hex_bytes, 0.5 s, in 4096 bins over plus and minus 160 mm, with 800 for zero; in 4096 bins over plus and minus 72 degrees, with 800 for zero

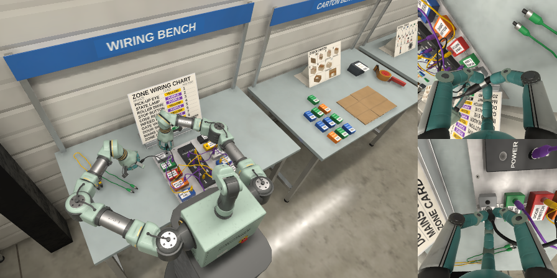R -139 1226 927, 0 100 0, 0 0 -100, 8, tips 0 -6 143, 14 12 149, -8 9 147. L -262 1182 764, 37 90 24, -76 45 -47, 14, tips 0 14 130, 13 -7 131, -13 -8 131. Base. Camera 1332, 7 77 63, 100 -9 0

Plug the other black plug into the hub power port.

81F7C881C77681FD28FFF80080080080080080080080F7F6800800800800800800FFA8008008007F47FF8008028097F4800800800
